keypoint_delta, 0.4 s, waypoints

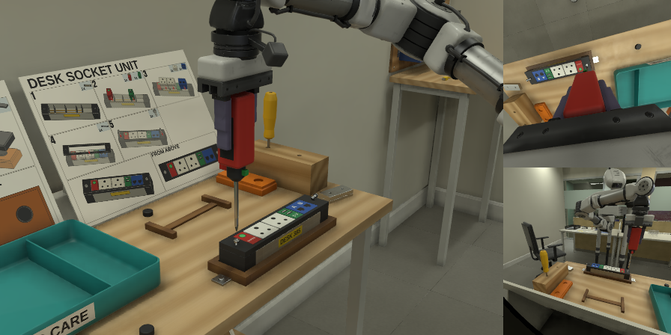R -21 254 802, 0 100 1, -63 0 -78, 42. Base. Camera 1281, 0 35 94, 100 -1 0

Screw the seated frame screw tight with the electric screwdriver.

R499501499495500493506500507
